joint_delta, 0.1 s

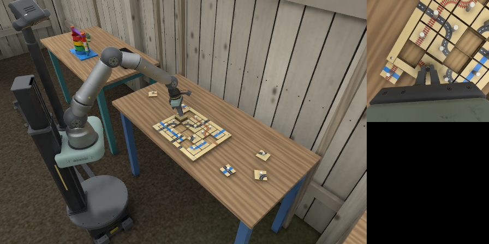R joints -5 33 1 98 -13 38 -138, 622 31 835, 22 -10 -97, -45 -89 -1, 10. Torso joints 413. Base. Camera 285 -1169 1809, 22 74 -64, 96 -28 0

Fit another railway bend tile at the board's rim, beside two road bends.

R495504492500506496494490 B500500500
